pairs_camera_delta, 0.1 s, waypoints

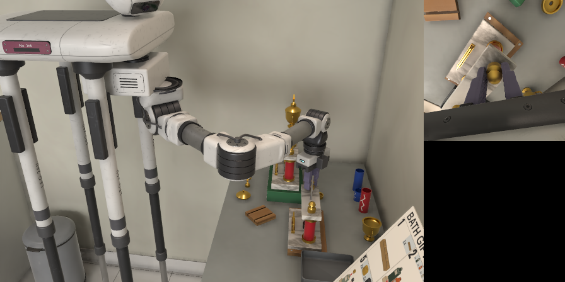R 322 140 1304, 2 90 44, 76 -30 57, 24. Base. Camera 856, -3 -90 -44

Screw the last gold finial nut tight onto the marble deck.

position x=+0 y=-1 z=-2 rotation rx=+1.3 ry=+45.6 rz=+21.6 grip=-10 | base forward=+0 left=+0 turn_left=+0.0
